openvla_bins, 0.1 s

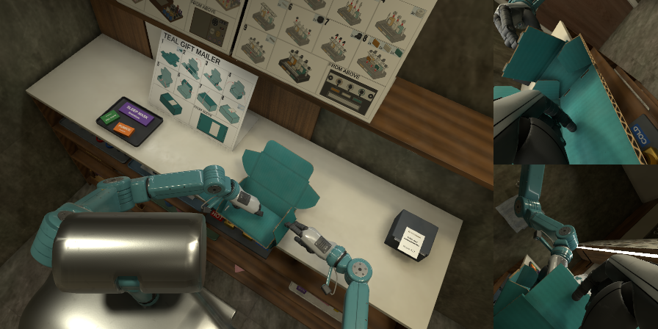R 140 207 1120, -49 -10 86, -53 -76 -39, 30, tips 15 16 124, 15 78 126, 6 44 74. L 6 154 1237, 5 32 95, -94 -31 15, 46, tips 13 -5 124, 14 -88 126, 6 -44 73. Base. Camera 1945, 5 -53 -85

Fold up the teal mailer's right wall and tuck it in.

128 128 128 128 128 128 82 128 128 128 128 128 128 128 128 128 128 125 123 128 128 128 127 128 129 128 128 128 128 128 128 128 128 128 128
